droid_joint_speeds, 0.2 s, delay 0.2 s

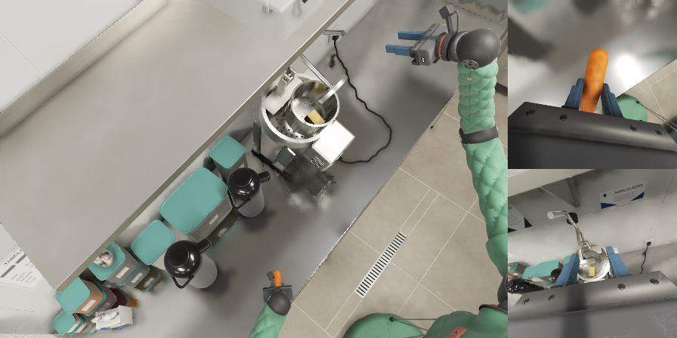R joints 71 53 -9 110 -126 101 22, 732 -513 837, 90 0 -44, 0 -100 -1, 50. L joints 75 51 -106 121 -128 53 38, 649 141 80, 28 -27 -92, -69 -72 0, 32. Torso joints 862. Camera 483 242 1612, 35 -26 -90, -75 -66 -10

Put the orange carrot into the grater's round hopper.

[0.00, 0.00, 0.00, 0.00, 0.00, 0.00, 0.00, 0.55, 0.10, -0.24, 0.16, 0.16, -0.12, 0.34, 0.39, 0.72, 0.001]
